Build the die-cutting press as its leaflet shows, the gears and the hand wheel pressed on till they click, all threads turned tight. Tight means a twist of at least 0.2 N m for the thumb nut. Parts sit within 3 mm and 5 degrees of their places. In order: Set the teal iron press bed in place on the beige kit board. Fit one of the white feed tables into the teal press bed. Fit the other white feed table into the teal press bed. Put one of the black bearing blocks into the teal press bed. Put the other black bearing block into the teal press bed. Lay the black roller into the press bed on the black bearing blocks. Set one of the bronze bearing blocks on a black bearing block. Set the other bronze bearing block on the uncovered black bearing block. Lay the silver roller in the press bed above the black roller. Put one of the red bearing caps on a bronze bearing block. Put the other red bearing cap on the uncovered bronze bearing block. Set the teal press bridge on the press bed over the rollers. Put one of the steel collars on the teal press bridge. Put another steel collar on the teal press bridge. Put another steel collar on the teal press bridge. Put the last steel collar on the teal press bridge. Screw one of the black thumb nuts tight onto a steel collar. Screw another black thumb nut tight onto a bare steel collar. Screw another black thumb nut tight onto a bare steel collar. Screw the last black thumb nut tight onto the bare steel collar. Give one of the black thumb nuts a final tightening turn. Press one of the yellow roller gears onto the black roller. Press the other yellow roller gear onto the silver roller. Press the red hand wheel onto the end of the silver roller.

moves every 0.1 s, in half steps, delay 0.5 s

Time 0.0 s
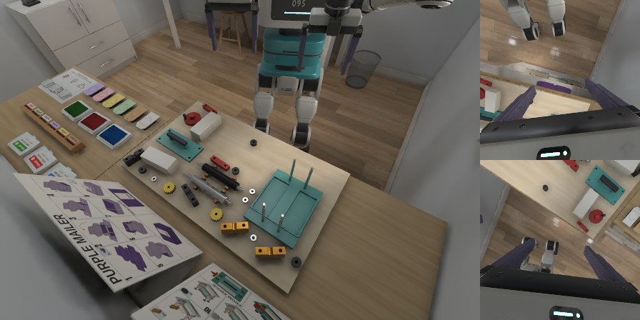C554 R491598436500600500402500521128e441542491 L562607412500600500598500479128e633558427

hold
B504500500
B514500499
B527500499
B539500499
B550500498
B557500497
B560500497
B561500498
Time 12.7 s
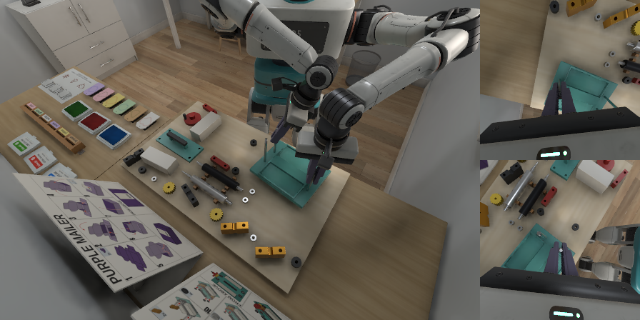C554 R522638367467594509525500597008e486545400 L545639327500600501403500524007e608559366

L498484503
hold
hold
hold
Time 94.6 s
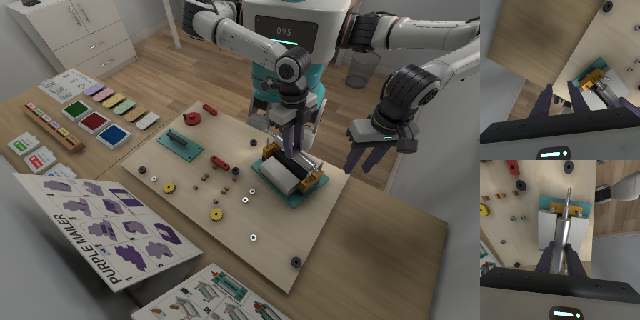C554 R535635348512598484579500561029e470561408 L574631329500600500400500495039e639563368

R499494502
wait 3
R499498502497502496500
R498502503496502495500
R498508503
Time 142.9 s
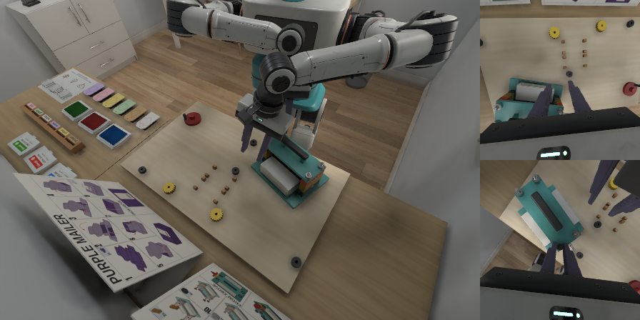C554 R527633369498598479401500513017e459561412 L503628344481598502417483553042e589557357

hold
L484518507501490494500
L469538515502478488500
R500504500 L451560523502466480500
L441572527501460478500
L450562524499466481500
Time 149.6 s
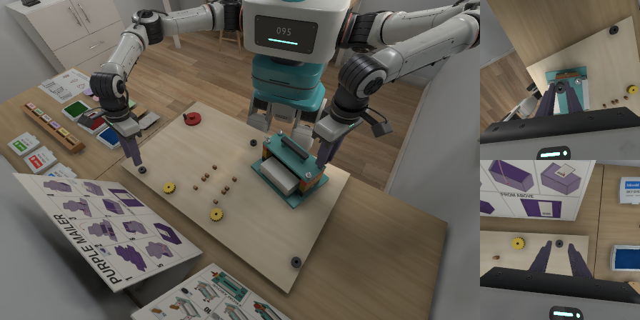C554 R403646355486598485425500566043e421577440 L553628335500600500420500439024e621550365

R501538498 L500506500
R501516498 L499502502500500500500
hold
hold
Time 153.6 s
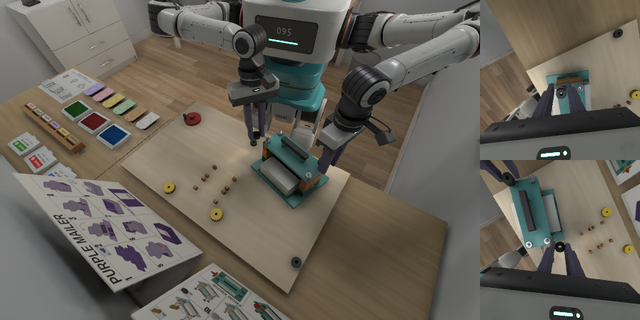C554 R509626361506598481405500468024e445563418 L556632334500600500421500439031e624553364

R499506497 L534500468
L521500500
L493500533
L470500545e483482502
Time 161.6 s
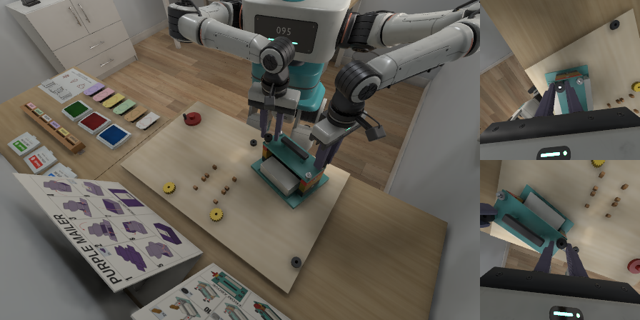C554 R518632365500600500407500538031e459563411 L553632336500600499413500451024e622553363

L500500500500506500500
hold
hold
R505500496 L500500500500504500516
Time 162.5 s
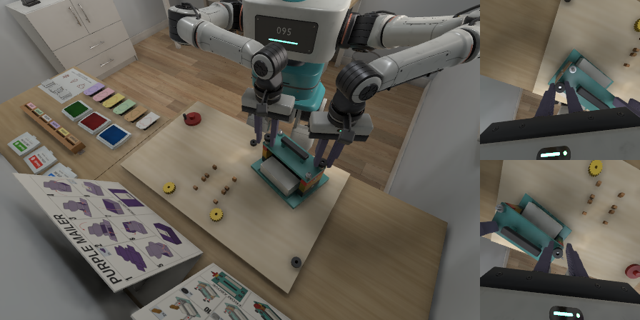C554 R514632358501600500407501538032e459565410 L553632336500600500401500512024e623556362

R472500480 L483468456493502501500
R475500451 L470486419486502501500e460490489
R486500455 L462510396482504504500e450500483
R508500482 L457526389479504504503
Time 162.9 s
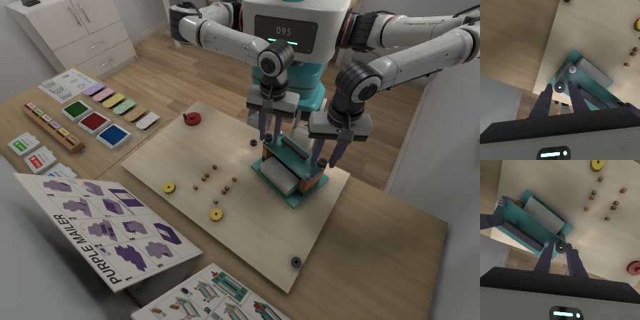C554 R517632363500600500408500538031e460564410 L553632336500600500401500513040e623556362

R525500521 L458532387477502503500
R526500547 L457530384476504505500
R511500543 L456530386476504505500
R489500519 L458532387475504504500
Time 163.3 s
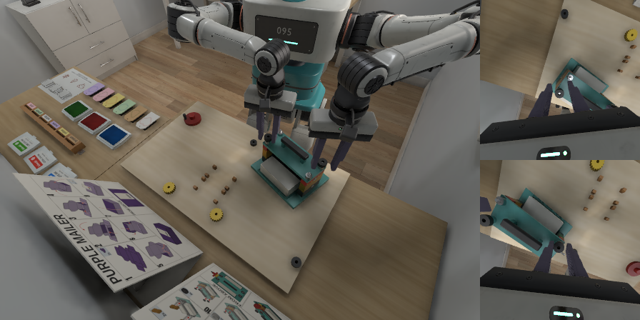C554 R515632360501600501407501537032e459564411 L550625327499600494401500515040e618554362

R475500479 L461536393477502503500
R476500452 L464540409480502503500
R488500456 L476542441486502504500
R511500481 L488540473
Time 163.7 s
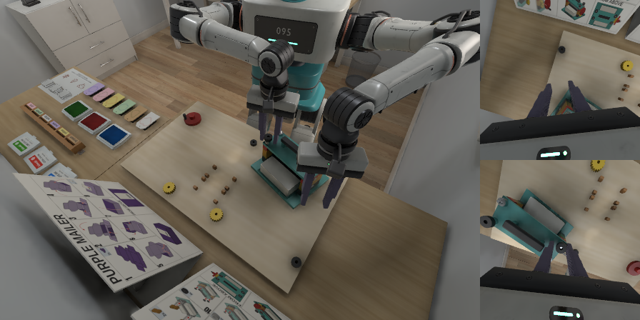C554 R517632363499600500408499538032e460563410 L540631302496598480402499518043e605559357

R525500521 L498522492
R525500549 L501508498
R510500544
R490500522
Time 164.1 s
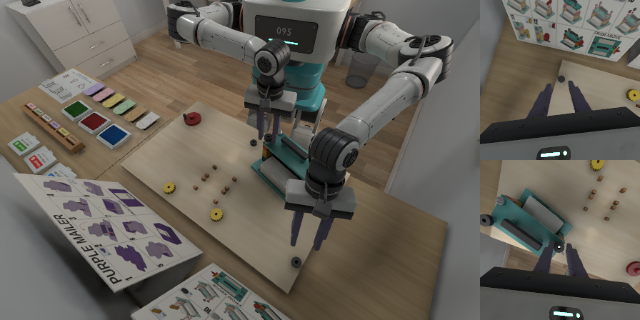C554 R515632360500600501407500538031e459564410 L532639280493594466402500520043e591568354

R484500507
hold
R495500502
hold
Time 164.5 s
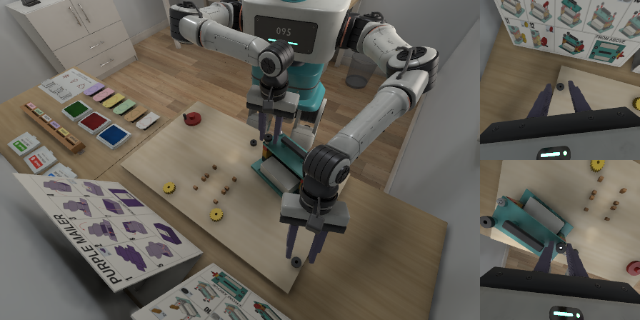C554 R517632363500600501408500538031e460564410 L530645276492593463402500520043e589572353

hold
hold
R483500472 L500520500501500498500
R475500447 L500542500
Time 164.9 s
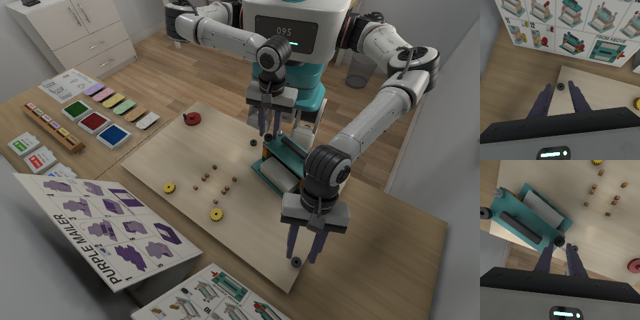C554 R517632366501600500407500538031e457564412 L530645276492593463402499520043e589572353

R488500452 L499564497
R509502480 L499572497e489530496
R525500521 L499558502
R524500548e487482511 L502536501498500499460
R512498544 L502518501498500499460
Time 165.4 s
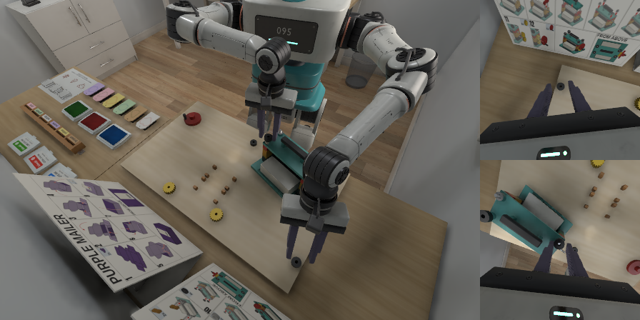C554 R516632362501600501407501537032e457564411 L530648277492593464402500520043e589572353

R491498520 L502506501500500500460
R473500478
R475502451 L498500499500500500475
R488500456
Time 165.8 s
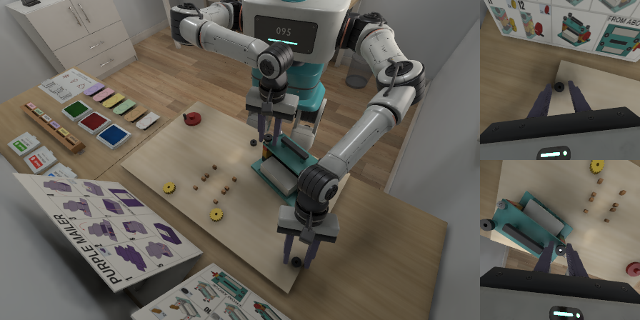C554 R517632361500600501407499538032e461565410 L530661276493593464402500520043e587578352

R506500476
R514502492
hold
hold
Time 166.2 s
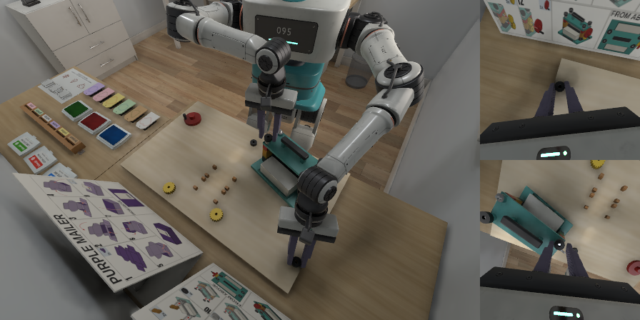C554 R515632362501600500407501537032e458563411 L530662277493593463402501520024e587580352

hold
hold
hold
hold
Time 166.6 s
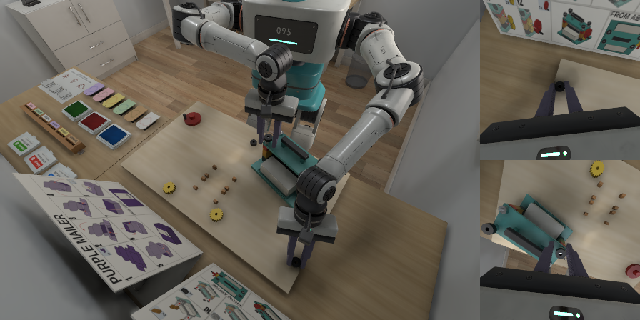C554 R515632357500600501407499538032e462565409 L530662276493593463402501520024e586580352

L503500499
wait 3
R517500528
R524500552
R513500546
R491500520
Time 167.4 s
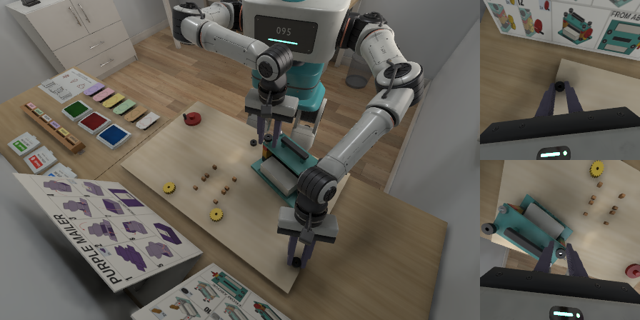C554 R515632357500600501407499538032e462565409 L530662276493593463402501520024e587580352

R475500479
R475500451
R488500456
R510500483
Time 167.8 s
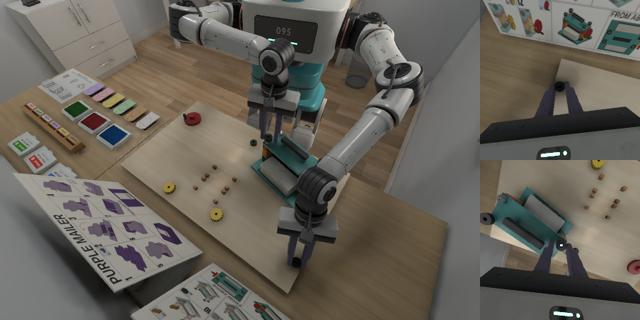C554 R518632364500600500407499538031e460564410 L530662276493593463402501520024e587580352

R525500521
R524500548
R511500543
R490498517
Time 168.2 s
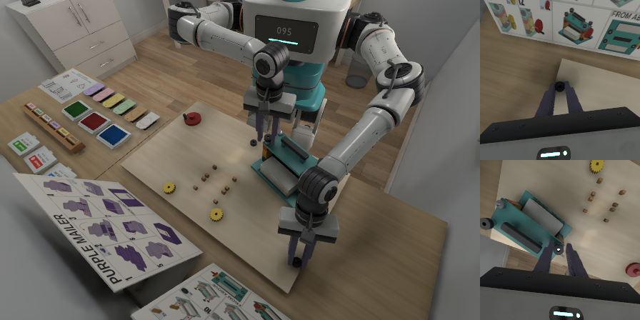C554 R515632359501600501407500538031e459565410 L531662276493593463402501520024e587580352

R473498478
R474500456
R488502473
R506502506
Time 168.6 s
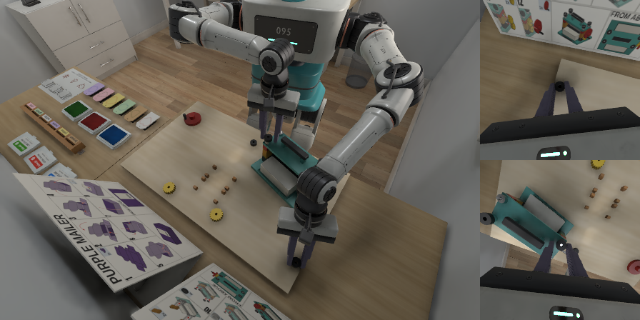C554 R518632364500600500407500538031e460564410 L530662276493593463402501520024e587580352

R510502515
hold
hold
R500500500500500500469
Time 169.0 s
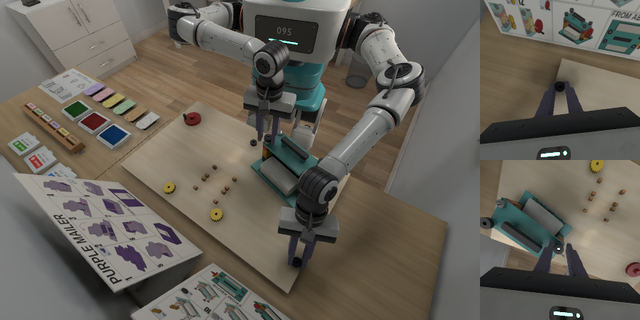C554 R515632360501600501407501538032e458565410 L531662276493593463402501520024e587580352

hold
hold
hold
hold
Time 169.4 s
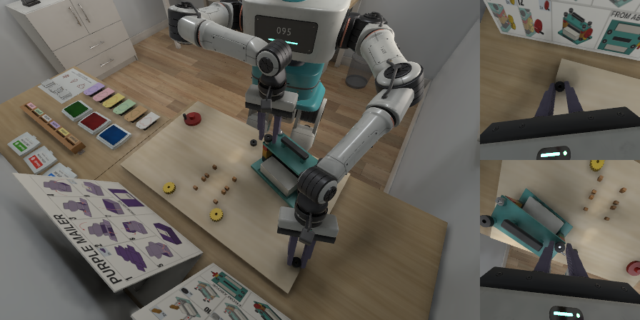C554 R516632362500600500407500538031e459565410 L530662276493593463402501520024e587580352

hold
R498500499500506500500
R498500499500544500500e503486504
R498500499500584500500
R498500499500602500500
R498500499500600500500
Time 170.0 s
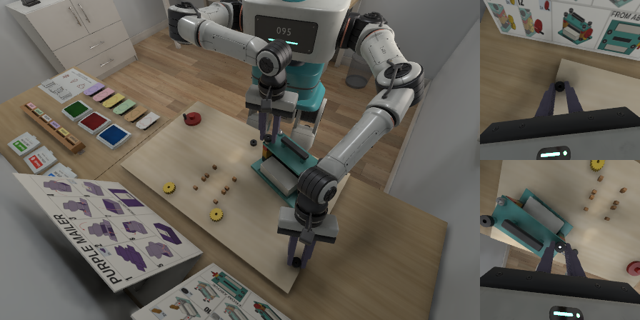C554 R516632362500600500407500538026e459565410 L530662276493593463402501520024e587580352

R498500499500564500500
hold
hold
hold
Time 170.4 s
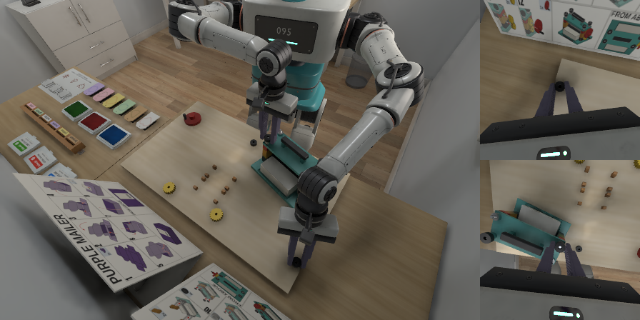C554 R516632362500600500424500565026e459562411 L530662276493593463402501520024e587580352

R497500501500526500500
R497500501500548500500
R497500501500534500500
R497500501500512500500
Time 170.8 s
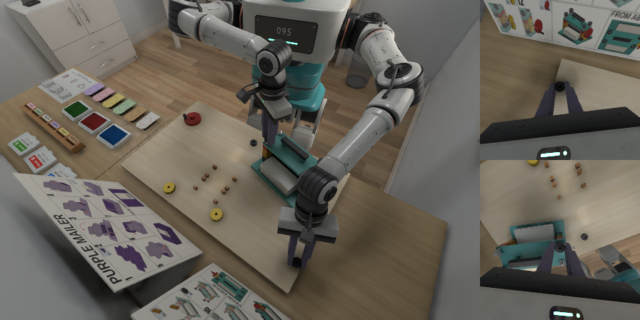C554 R516632362500600500462500593026e460561411 L530662276493593463402501520024e587580352

hold
hold
R497500501500528500500
R497500501500548500500
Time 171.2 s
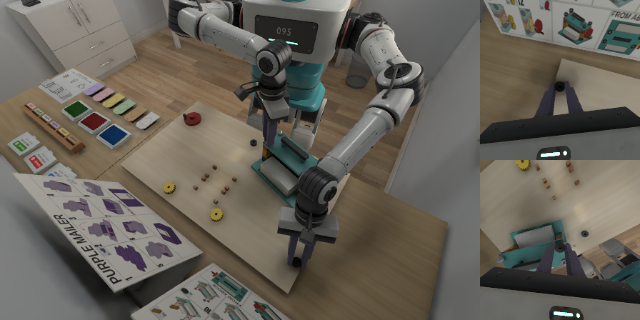C554 R516632362501600500479500598026e460560411 L530662276493593463402501520024e587580352

R497500501501534503500
R497500501501514503500
hold
hold
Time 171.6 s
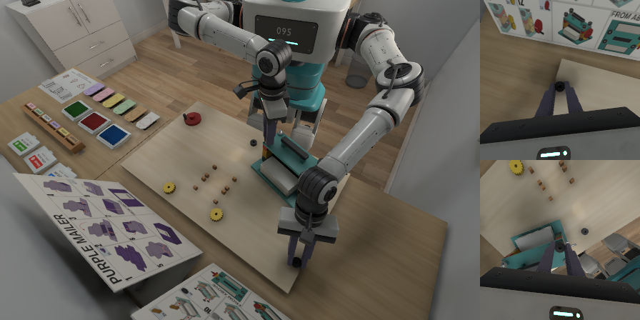C554 R516632362501600500484500599026e460560412 L530662276493593463402501520024e587580352

R497500501500502500514 L500480500
L501456503
L502430517500498500500
R497496501 L506416535503492499500
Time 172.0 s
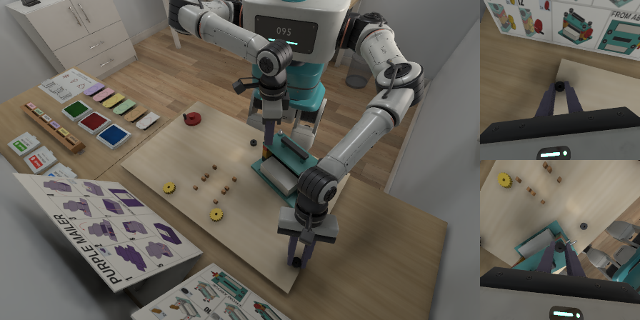C554 R516632361500600500506500600026e461559412 L530662276493593463402501520024e587580352

R500476504e503480506 L514418561504474500500
R497456510500498500503 L520432582504456500500
R487456527500480500500 L524444596505448498500
R476468546500460500500 L525452603505448498500
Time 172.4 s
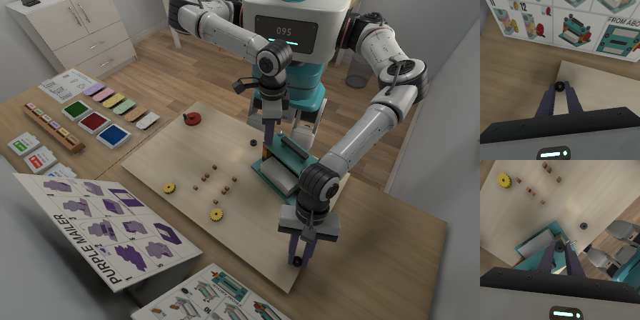C554 R516632361500600500507500600026e461559412 L530658276493593463402501520024e588577352

R468486558500446500500 L525456606503448499500e511440525
R468504562502440501500 L525456606501446498500
R470524557502440501500 L524458601499448497500
R475544548501444498500 L521464590499454497500
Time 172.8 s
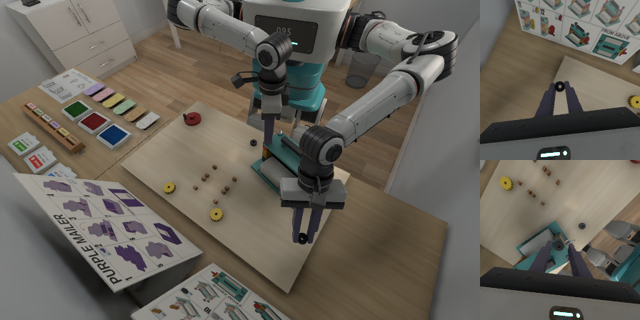C554 R516627362500600500507500600043e460555413 L533641289499593463400500502024e595563355

R482574536503466499500 L515472568499466497500
R486594524502490501500 L510484544499478497500
R493582512 L506502522501488498500
R497554505e498518495 L501514507
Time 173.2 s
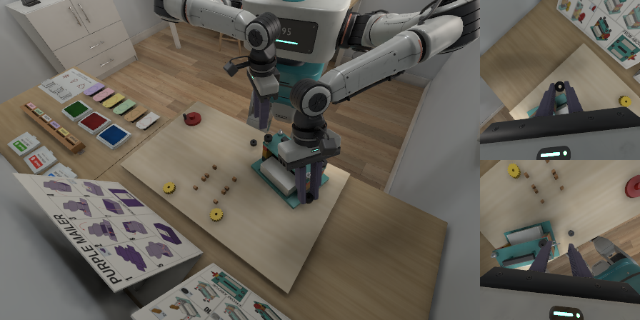C554 R509624374500600500469500595043e449554419 L539630312513593467407500463024e598550360

R499526502 L499516502
L500512500
hold
R501500498
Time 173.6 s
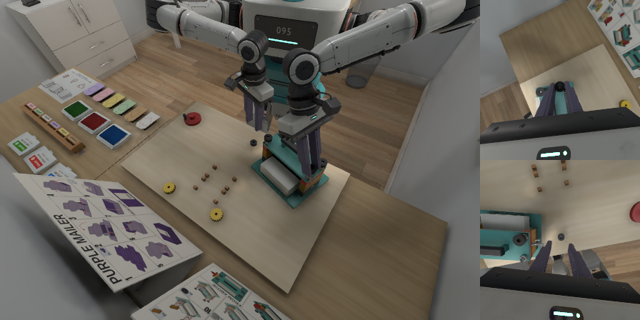C554 R505639383500600500445500583043e441562421 L542624327523592469420500440024e598543364

hold
hold
hold
R502520501 L500504500
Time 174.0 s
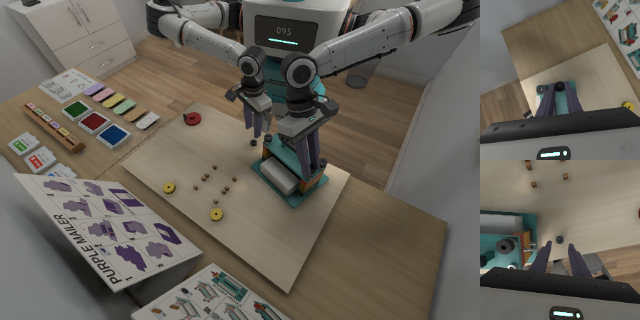C554 R505646383500600500445500584043e441565421 L542626328524593470421501439024e597544363

R503542502 L500508500499500502500
R502562501 L500512500
R500570500 L500512500
R500558500 L499514502
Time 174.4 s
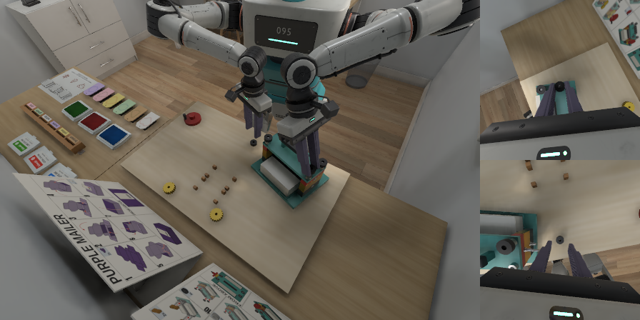C554 R505646383500600500445500584043e441565420 L542627328523593470421500439024e597544363

R500536500 L499512502
R500518500 L500510500
hold
hold
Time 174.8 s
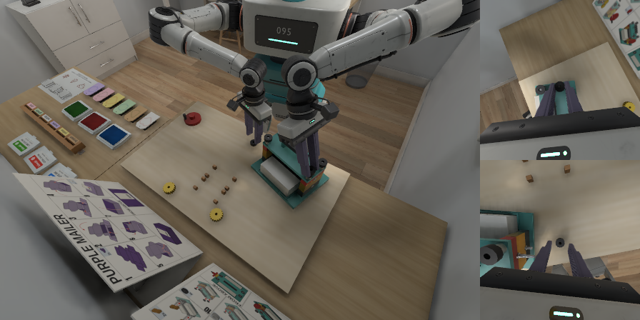C554 R505656383500600500445500584043e442569419 L543628328523593470421500439024e598545363

R501500498500500500460
R501500498500500500460
R500500500500500500460
R500500500500500500463
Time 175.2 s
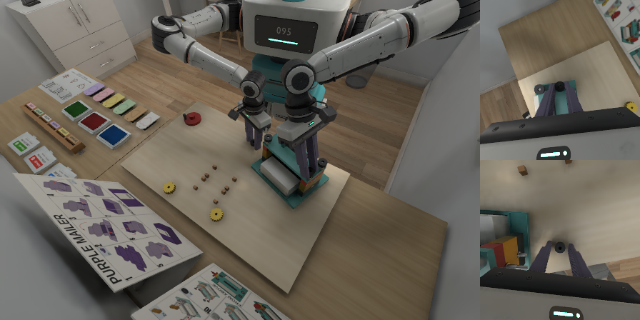C554 R505663384500600500445500584043e442574417 L542630328523593470421500439024e597545363

hold
hold
hold
hold
hold
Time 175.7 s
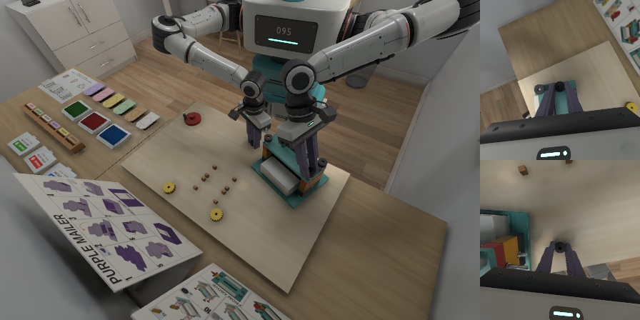C554 R505663384500600500445500584024e442574417 L542630328523593470421500439024e597545362

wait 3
R500474500 L500502500500500500510
R500442500 L500502500500500500507
R500410500
R504388497500498500500e505438516 L500502500503500502500
R518386489500494500500 L501504498517500514500
R533400482502486501500 L501504498531500527500
R535434478502464501500 L501506498538500530500
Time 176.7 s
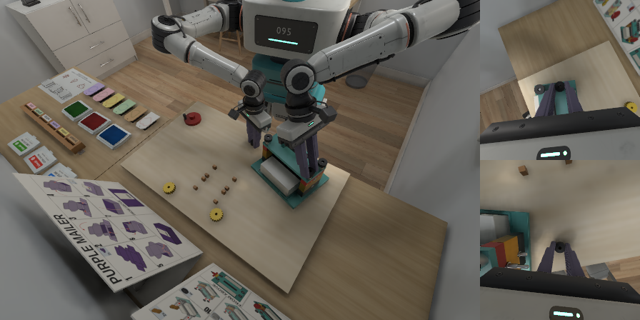C554 R506661383500600500445500584024e442573418 L542630328523593470421500439024e597545363

R529466482500444500500 L496506503537500528500
R525482484500436500500 L482504511522500517500
R526484482500434500500 L477502512
R529486482500434500500 L501500487
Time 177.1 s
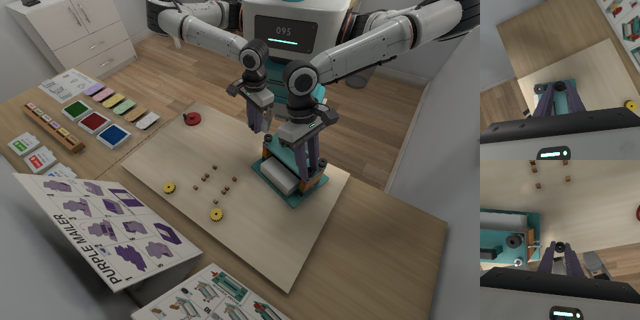C554 R507639382500600499444501583024e443561421 L542631328519595476421500439031e600547362

R529490482498436499500 L524498461
R530492480498436499500e529504484 L531498469e520500505
R530494480500436500500e532502484 L522500498e523492508
R530494483500436500500 L496500532
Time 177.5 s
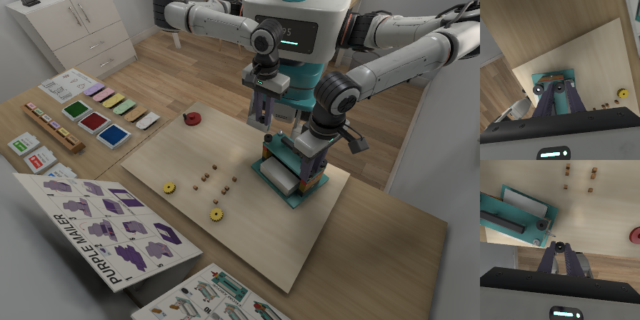C554 R514628378500600500418500557024e450559417 L541632329500600500421500439031e609555359

R528496483498440499500 L472500546500500500500
R521498487498454499500 L468500533
R514498492499470502500 L478500502
R507508495499486502500 L504500468
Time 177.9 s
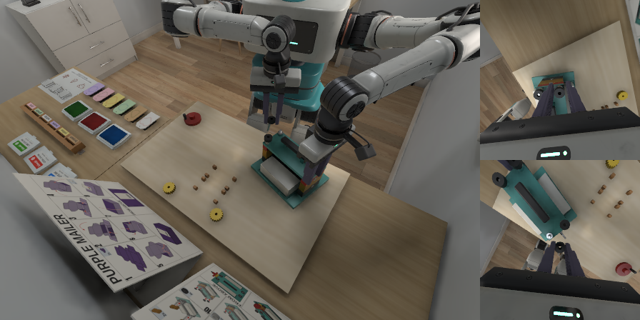C554 R520626374500600500401500510024e456561413 L544632325500600500421500439031e610555359

R503516499500496500500 L529502452
R500516500 L533500466
R498512499 L522500498
L495500534
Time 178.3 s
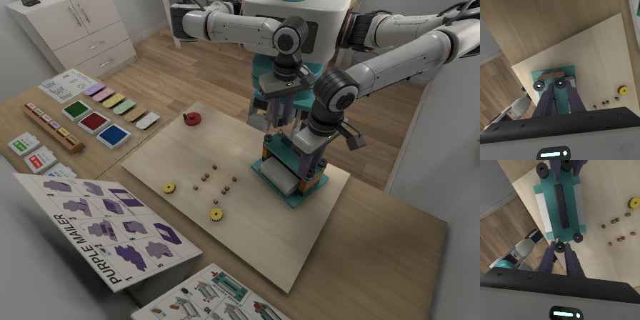C554 R526625370500600500405500467024e462563410 L540632331500600500421500439031e609554359

R500500500 L470498545
L468500533
L479500500
L505500466
